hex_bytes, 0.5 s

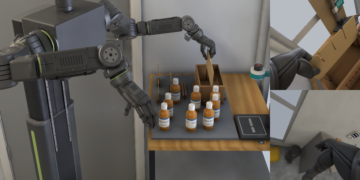R -5 667 1012, 0 100 0, 82 0 -57, 81, tips 13 -10 103, 18 89 104, 3 90 105, -11 90 102, -24 88 86. L 332 886 1863, 7 100 -1, -97 7 23, 1, tips 13 -31 104, 17 -45 106, 3 -44 104, -11 -40 102, -24 -41 91. Base. Camera 1044, -2 49 87, 100 3 0

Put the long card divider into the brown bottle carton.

8047FD7FE8008008000008008008008008008008008008008008008008008008007FC803800800800800BE67FD87680480176F80280078380D7FF7238018017517FF800800800
